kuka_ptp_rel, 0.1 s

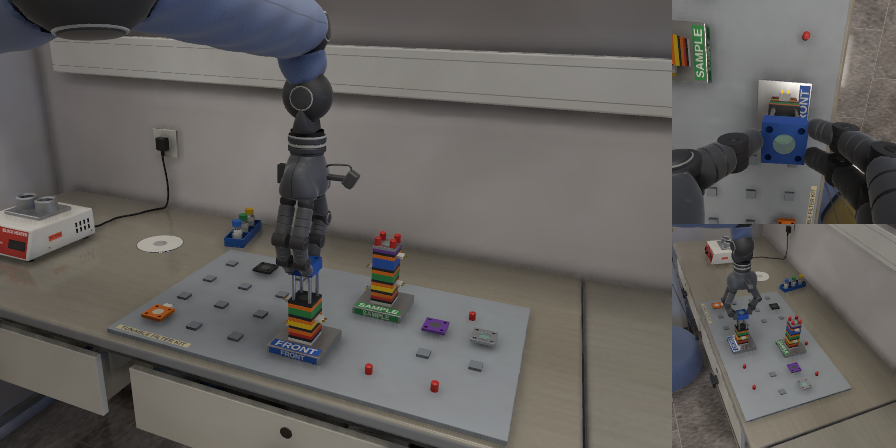R joints 128 72 -131 110 -82 8 -81, 627 -583 183, 0 0 -100, -91 -42 0, 40, tips 0 -31 176, 15 31 178, -15 31 178. Torso joints 673. Base. Camera 77 -1228 552, 65 68 -34, 73 -68 2

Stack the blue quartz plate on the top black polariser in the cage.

PTP_REL {A1 -0.58, A2 0.03, A3 -0.03, A4 -0.03, A5 0.49, A6 -0.34, A7 0.01}
GRIP(24.6)
